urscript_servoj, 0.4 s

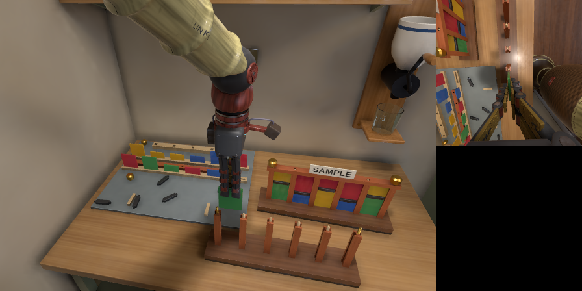R joints -7 -7 29 106 0 52 -113, 472 53 1057, -1 0 -100, -87 -49 1, 4. Torso joints 217. Base. Camera 119 -228 1490, 61 55 -57, 66 -75 -2
servoj([-0.1178, -0.1298, 0.5144, 1.8580, -0.0013, 0.9013, -1.9668])
rq_move(247)
set_torso([0.217])
set_base([0.000, 0.000, 0.0000])

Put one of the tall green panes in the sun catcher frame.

servoj([-0.1233, -0.1119, 0.5400, 1.8659, -0.0140, 0.8499, -1.9440])
rq_move(254)
set_base([0.000, 0.000, -0.0002])
